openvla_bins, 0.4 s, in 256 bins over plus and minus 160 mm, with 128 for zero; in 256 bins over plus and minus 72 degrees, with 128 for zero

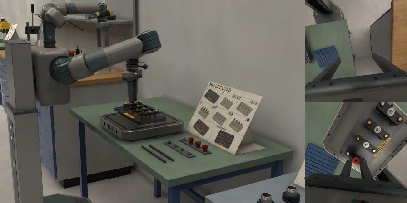R -114 -13 2365, 1 97 24, -57 20 -80, 28. L -343 -382 2856, 0 97 24, -47 -21 86, 128. Base. Camera 703, 0 -97 -24

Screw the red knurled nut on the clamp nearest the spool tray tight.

128 127 128 128 132 129 0 128 128 128 128 128 128 255 128 128 128
